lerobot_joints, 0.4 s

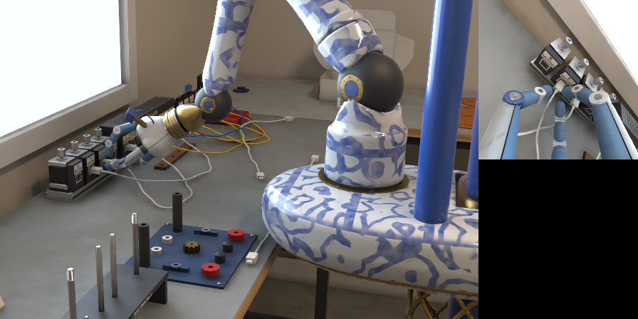R joints 30 40 15 133 -19 -47 68, 582 -68 74, 84 7 -53, 21 -96 21, 21, tips 0 -20 146, 14 7 144, -15 12 146. Torso joints 584. Base. Camera -47 1205 527, 26 -92 -31, -96 -28 2
{"j1.pos": 29.8, "j2.pos": 40.3, "j3.pos": 15.4, "j4.pos": 132.9, "j5.pos": -18.5, "j6.pos": -47.1, "j7.pos": 67.7, "grip.pos": 14, "thumb_x.pos": 0.0, "thumb_y.pos": -19.7, "thumb_z.pos": 146.0, "index_x.pos": 13.9, "index_y.pos": 7.3, "index_z.pos": 144.1, "middle_x.pos": -14.9, "middle_y.pos": 12.4, "middle_z.pos": 145.6, "t1.pos": 584.3, "forward.pos": 0.0, "left.pos": 0.0, "turn_left.pos": 0.0}

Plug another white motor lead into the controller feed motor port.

{"j1.pos": 31.5, "j2.pos": 37.9, "j3.pos": 15.3, "j4.pos": 138.5, "j5.pos": -19.7, "j6.pos": -50.1, "j7.pos": 67.4, "grip.pos": 18, "thumb_x.pos": 0.0, "thumb_y.pos": -20.4, "thumb_z.pos": 147.0, "index_x.pos": 17.3, "index_y.pos": 10.0, "index_z.pos": 146.4, "middle_x.pos": -17.1, "middle_y.pos": 11.2, "middle_z.pos": 146.7, "t1.pos": 584.3, "forward.pos": 0.0, "left.pos": 0.0, "turn_left.pos": 0.0}
